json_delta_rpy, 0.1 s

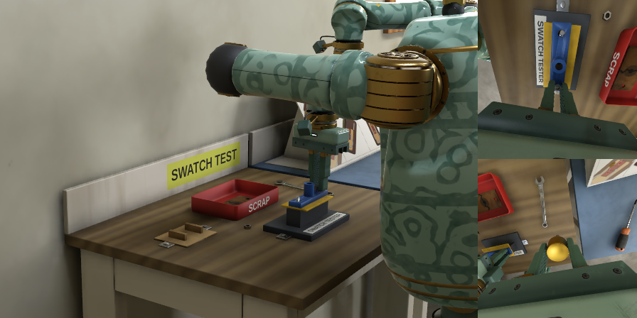R 406 -288 1061, 1 1 -100, 0 -100 -1, 37. L 352 -71 940, 0 0 -100, 99 -14 0, 12. Base. Camera -387 1345 1387, 54 -81 -24, -83 -56 1

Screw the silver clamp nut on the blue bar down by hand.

{"right": {"grip": 0.29}, "left": {"rotation": {"roll": 0.0, "pitch": 0.1, "yaw": -11.7}, "grip": 0.00}}
